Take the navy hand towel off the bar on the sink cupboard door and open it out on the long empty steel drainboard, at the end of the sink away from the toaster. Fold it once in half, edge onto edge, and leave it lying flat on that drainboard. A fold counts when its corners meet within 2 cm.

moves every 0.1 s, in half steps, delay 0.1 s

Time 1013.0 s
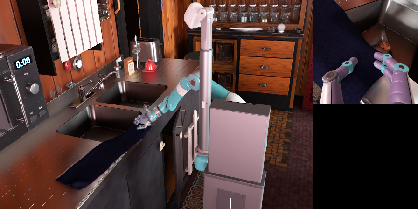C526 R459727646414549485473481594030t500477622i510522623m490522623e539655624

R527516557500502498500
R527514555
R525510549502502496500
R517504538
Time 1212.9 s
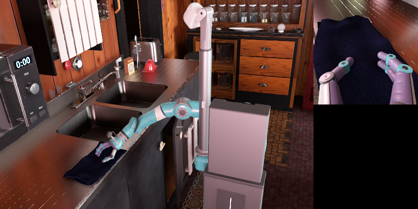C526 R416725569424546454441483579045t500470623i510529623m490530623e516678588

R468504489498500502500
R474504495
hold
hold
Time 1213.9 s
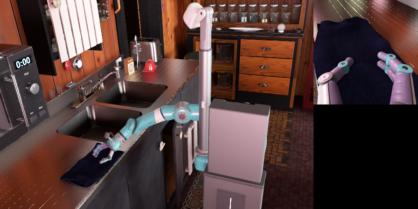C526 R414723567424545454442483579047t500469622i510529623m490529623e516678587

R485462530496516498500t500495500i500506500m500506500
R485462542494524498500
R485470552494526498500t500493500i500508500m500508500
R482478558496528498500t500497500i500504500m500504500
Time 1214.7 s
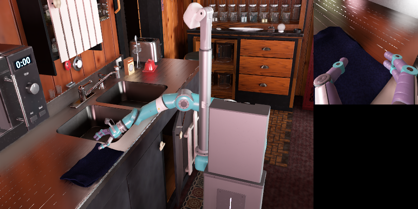C526 R413712586413545478470488595070t500458622i510542623m490542623e519665590

R483498524
hold
R484500504
hold
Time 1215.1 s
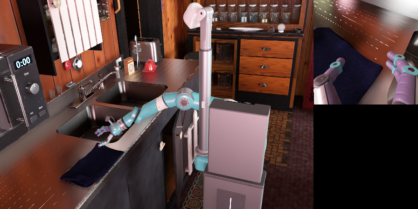C526 R413712590412545483475487596080t500452622i510546623m490546623e519664591

R484500504500500500500
R484500504
R486500498500498500500t500502500i500499500m500499500
R488500490498492502500
R495502478496486502500t500505500i500496500m500495500
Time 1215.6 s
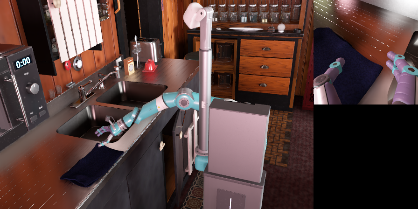C526 R413712589412544482474487596078t500453622i510546623m490546623e519664590

R501504468496480504500i500499500m500498501
R505504460494478506500t500507501i500496501m500495501
R507504456494476506500t500502500i500495500m500495500
R507506456494474506500t500507501i500490500m500496500
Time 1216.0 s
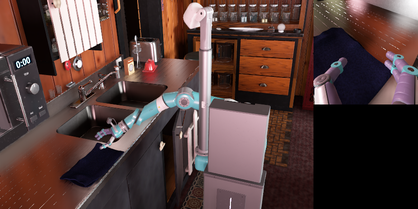C526 R416713581414540469462489592070t500459622i510543624m490542624e520663590

R507506456494474506500t500501500i500497500m500496500
R507506456494476506500t500508500i500496500m500495500
R507506456492476506500i500496500
R507508462494478506500t500507500m500495500
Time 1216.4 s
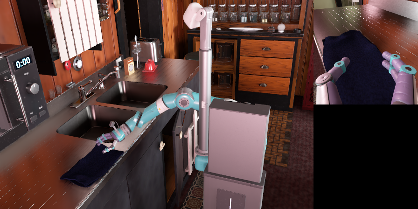C526 R419713571419535453447491584059t500464622i510537624m490537623e519665590

R503506472496482504500i500495500m500495500
R498504482496488502500i500495500m500495500
Ri500499500m500499500
Rt500507499i500496499m500496499
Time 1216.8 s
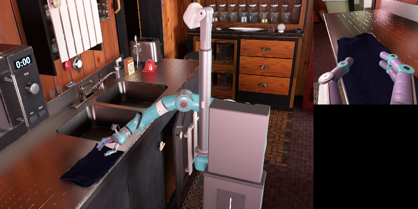C526 R422713565424531443438492578048t500469622i510532624m490532623e518666590

Rt500503499i500498499m500498499
R492504502t500506499i500494499m500494499
Rt500497500i500499500m500499500
hold
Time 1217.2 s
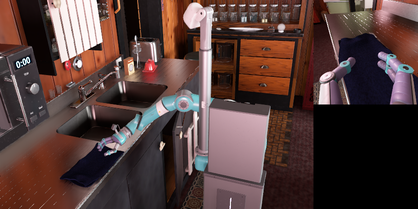C526 R422714565424531443438492578040t500474622i510528623m490528622e518666590

R488502508500502500500
R484502518498508498500
R477504531494514496500
R473502545492520494500
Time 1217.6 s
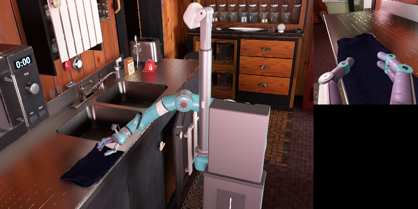C526 R421714567422531446441493581044t500470622i510528623m490528623e518667590

R467502553492524494500
R465502555490528494500i500501500
R465502555490528494500
R465502555490528492500
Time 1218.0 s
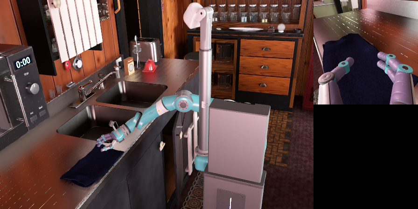C526 R416714578415531458456501590044t500470622i510529623m490528623e518668592

R465502553490526494500
R467506549492524494500
R469510541494518496500
R475516529496510498500
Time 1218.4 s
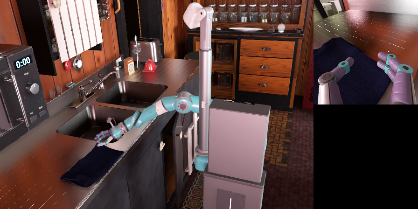C526 R411714588410533472473508596044t500470622i510529623m490528623e518672593

R479518519
R482516512
R484514508
R484506506
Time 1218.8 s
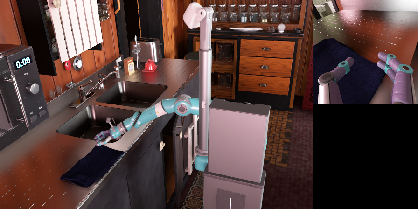C526 R410717591409533474476510597044t500470622i510529623m490528623e518675594

hold
hold
hold
R484506506
R484508506
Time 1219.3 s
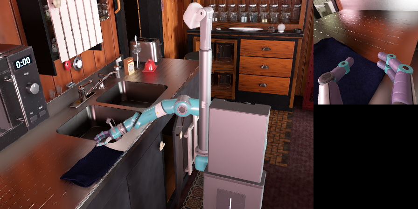C526 R410717591409533474476509597044t500470622i510529623m490528623e518676594

R486512508
R486514508
R486514510
R486512510
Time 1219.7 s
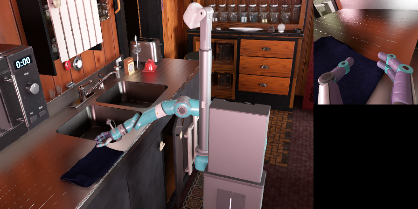C526 R410720592409533474476509597044t500470622i510529623m490528623e517677595

R486512512
R486514512
R486514512
R488512510
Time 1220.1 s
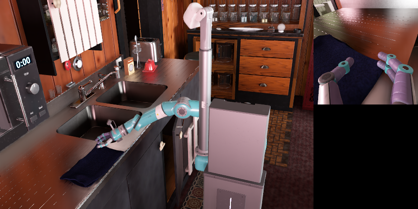C526 R410722593409533474476510597044t500470622i510529623m490528623e517679595

R488510510
R488508510
R486508510
R486508510
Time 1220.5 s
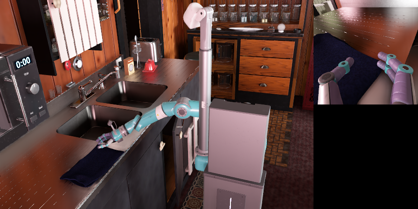C526 R411723594409533474476509597044t500470622i510529623m490528623e518679596

hold
hold
hold
R486496504
R486488502
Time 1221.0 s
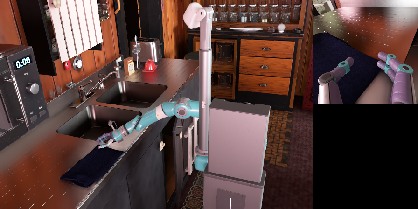C526 R411723595409533474476509597044t500470622i510529623m490528623e518679596

R486476498
R488470492
R497466480
R503468466502496498500
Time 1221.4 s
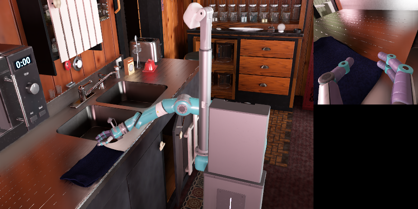C526 R412716592409533474476510597044t500470622i510529623m490528623e518672595

R505476458504490500500
R507488454506484504500
R507498454506478506500
R509504452508472506500
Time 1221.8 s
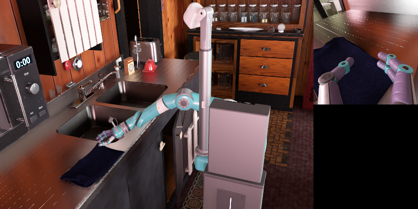C526 R415713582411532467466505594044t500470622i510529623m490528623e519665592

R509506452510470506500
R509506454510472506500
R507506454508472506500
R507506456508472506500
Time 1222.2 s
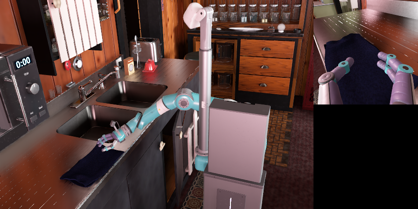C526 R419713571418531452448497585044t500470622i510529623m490528623e519665591

R505504464508478504500
R503504474506484504500
R498504486502490502500
hold
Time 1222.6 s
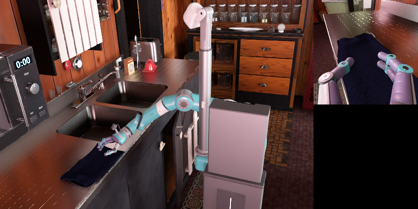C526 R422714565424531443438491578044t500470622i510529623m490528623e519666590

hold
hold
R494510504504502498500
R498516506510504496500
R502524506516506492500
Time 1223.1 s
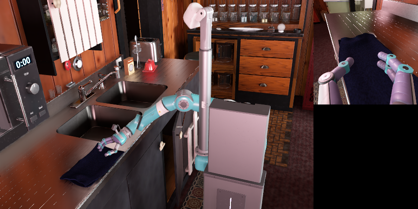C526 R422715565424533444439490578044t500470622i510529623m490528623e519665589

R504530508518508490500
R502530508516508492500
R500526508512506494500
R498524506508502494500
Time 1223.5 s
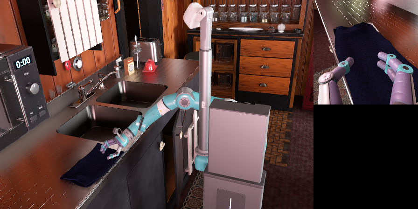C526 R424720567423542453442484580044t500470622i510529623m490528623e519662587

R494520504504502496500
R492518504502502496500
R492518504
R492514504500500498500
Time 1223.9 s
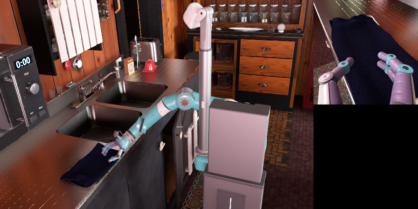C526 R425724567423546456443483580044t500470622i510529623m490528623e519663587

R492510504
hold
hold
hold
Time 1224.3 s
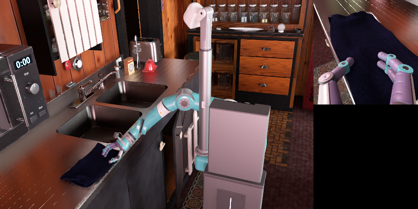C526 R425725567423546456443483581044t500470622i510529623m490528623e519663587

R488504504m500501501
R484504504t500499501
R478504503
R474504505
R472504505
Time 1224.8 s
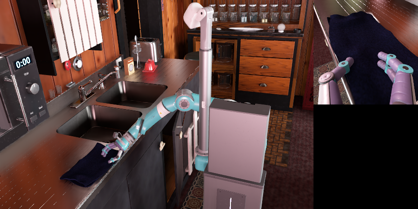C526 R423725568423546456443483581045t500469622i510529623m490529623e518666587

R472504505
R474504503
R478504503t500501500m500501500
R482504504
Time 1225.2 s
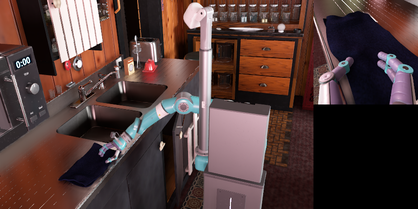C526 R420725568423546456443483581046t500469623i510529623m490529624e517669588

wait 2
Rm500500499
hold
R488504504t500500499
R488504508
R490504514
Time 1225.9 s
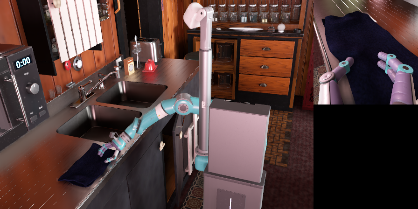C526 R420725569423546456443483581045t500470622i510529623m490529623e517670588

R492504518m500500501
R490502518
R487502520
R485504520500502500500
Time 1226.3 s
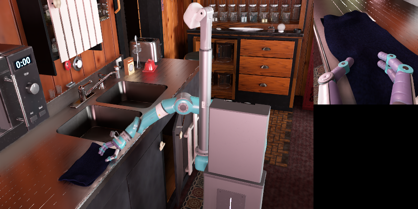C526 R420725572423546456443483581045t500470622i510529623m490529623e518670590

R483504520t500500501
R484504518m500501500
R484504518
R483504520
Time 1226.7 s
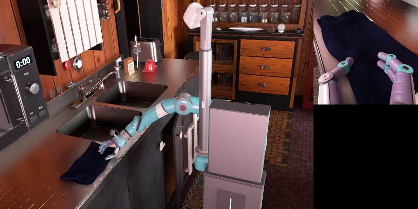C526 R419725575423546456444483581045t500470622i510529623m490529623e518671591

R481504520500502500500
R484504516
R484504512
hold
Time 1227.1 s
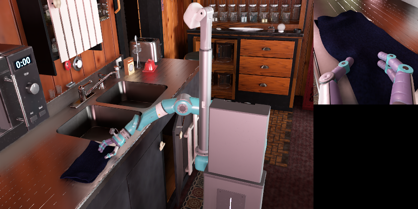C526 R419725578422546457445483582045t500470623i510529623m490529623e518673592

R486504506
hold
Rm500500499
hold
R488496502t500501499
R488488502
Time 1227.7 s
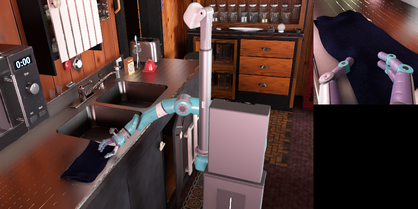C526 R419725578422546457445483582045t500470623i510529623m490529623e518673593

R486478502498500502500
R484470504492500504500
R482468504484498508500t500499500
R478468505480498511500m500500501
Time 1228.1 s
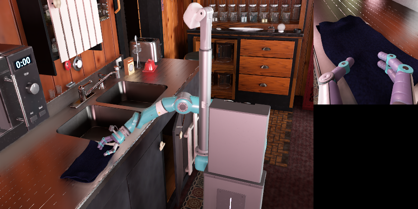C526 R418720578421543456445485582044t500471622i510529623m490529622e518671593

R478476505480498511500
R482482504484498510500
R486492504
hold
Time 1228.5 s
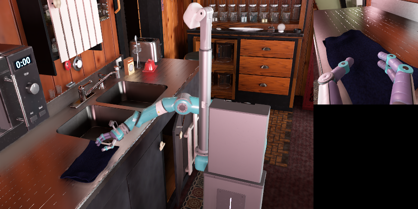C526 R416714578419531450445491583045t500470622i510529623m490529623e518673595

hold
hold
R488510490504498500500t500502500i500499500m500498499
R489516476508496498500t500505500i500496500m500495499
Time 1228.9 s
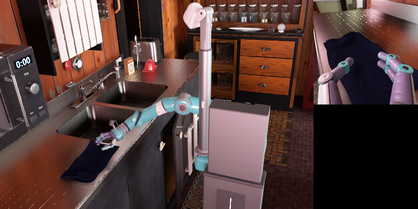C526 R416715577419532450445491583045t500470622i510529623m490529623e518673594

R487522462514494496500t500500501i500499500m500499499
R487528454518492496500t500504500i500496500m500496500
R489530458516494496500t500502500
R489526470510496496500t500505499
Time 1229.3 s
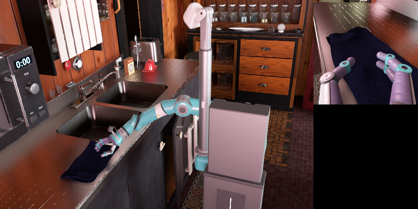C526 R416720568422539450441483579037t500474622i510526623m490525623e517673589

R486524484506498498500t500501500m500499500
R486522492502498498500t500504500i500497500m500497500
R484520498t500499500i500499500m500500501
R486518498500500498500t500499500
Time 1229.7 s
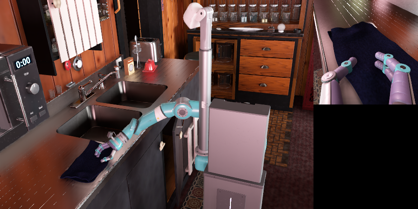C526 R416724566423541451440481578032t500477622i510523623m490523623e516676587

R486516500i500501500m500501500
R486512500
hold
R486506502t500499501
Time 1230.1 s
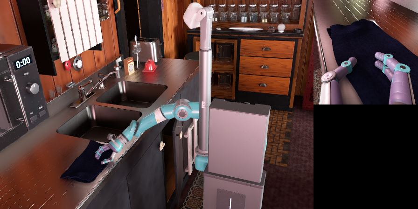C526 R416725565423541451440481578034t500476622i510524623m490524623e516677587

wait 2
R482506504
R480506505502502500500t500498500
R476506507
R474506507500504500500
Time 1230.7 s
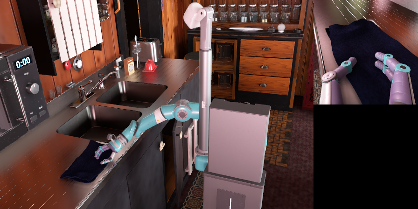C526 R415725565423542452441481578035t500475622i510524623m490524623e516678587

R470506509500506500500m500501500
R470506509500506500500
R470506509500504500500m500501501
R468506509500504500500
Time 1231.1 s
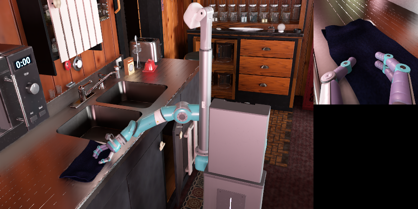C526 R413725567421541455444481581036t500474622i510524623m490524623e516681587

R470506509500504500500t500500501
R472508507
R476506505500502500500m500501500
hold
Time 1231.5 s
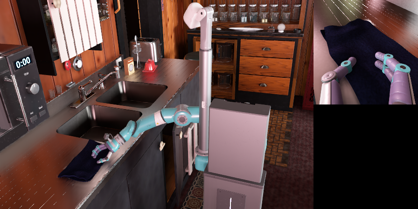C526 R411725568420541456446481582035t500474623i510524623m490524624e516684587

hold
R480500503
R480492505t500499500m500502500
R484484512500500498500t500499499i500501500
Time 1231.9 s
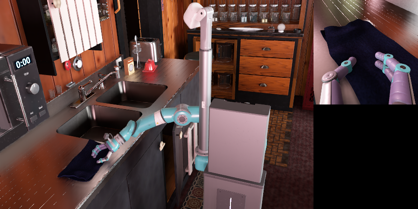C526 R411724568420541457446481582036t500474623i510524623m490525623e516683587

R489480520t500498499i500502500
R495484534498502498500
R501494544498504496500i500502500m500501500
R501502544500504496500
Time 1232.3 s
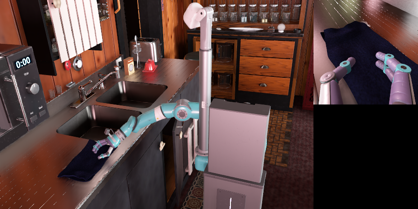C526 R413721574420542458447482583039t500473622i510526623m490526623e517676590

R497506538500504498500
R493512524
R490516514500502498500
R488520510
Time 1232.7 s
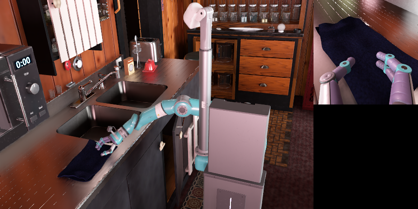C526 R415723579419543460449483584040t500472622i510527623m490526623e517675592

R488520508
R488516508
R488512506
hold
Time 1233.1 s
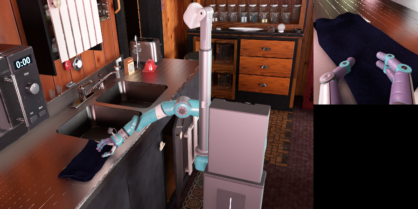C526 R416725580419544460449483584040t500472622i510527623m490526623e517676592

hold
R486506504
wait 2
R484506500m500500499
R480506495500502500500
R478506491
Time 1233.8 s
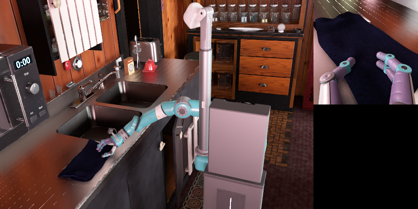C526 R415725579419543461450483585040t500473622i510527623m490527623e517676592

R476506487500502500500t500499501
R474506485500502500500
R472506485500502500500
R472504485500502500500t500498501m500500501
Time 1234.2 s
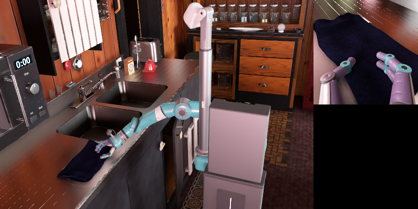C526 R413725576418543462451483586039t500473622i510527623m490527623e516678590

R472506485500504500500
R472506485
R472506485500502500500t500498500
R472506487m500499500
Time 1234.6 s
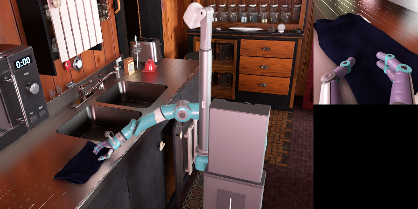C526 R411725573417543464453482587040t500473623i510527623m490528623e516679587

R474506491500502498500
hold
Rt500498500m500499500
hold
